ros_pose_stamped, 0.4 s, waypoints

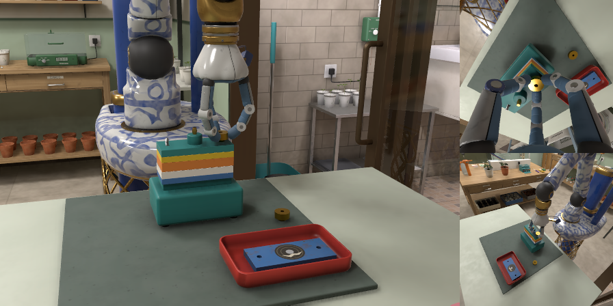R 455 61 156, 0 1 -100, 98 22 0, 21, tips 0 -18 146, 16 9 146, -16 10 146. Base. Camera 1204 -160 365, -91 29 -30, 30 95 1
pose: {position: {x: 0.4551, y: 0.0607, z: 0.1560}, orientation: {x: -0.624, y: -0.781, z: -0.003, w: 0.001}}
gripper: {position: 0.0206}
thumb: {thumb_x: 0.0000, thumb_y: -0.0183, thumb_z: 0.1457}
index: {index_x: 0.0160, index_y: 0.0087, index_z: 0.1459}
middle: {middle_x: -0.0155, middle_y: 0.0098, middle_z: 0.1459}
base: {forward: 0.0000, left: 0.0000, turn_left: 0.000}

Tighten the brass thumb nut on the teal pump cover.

pose: {position: {x: 0.4547, y: 0.0607, z: 0.1561}, orientation: {x: -0.586, y: -0.811, z: -0.003, w: 0.001}}
gripper: {position: 0.0238}
thumb: {thumb_x: 0.0000, thumb_y: -0.0205, thumb_z: 0.1458}
index: {index_x: 0.0178, index_y: 0.0099, index_z: 0.1463}
middle: {middle_x: -0.0167, middle_y: 0.0103, middle_z: 0.1460}
base: {forward: 0.0001, left: 0.0002, turn_left: 0.000}
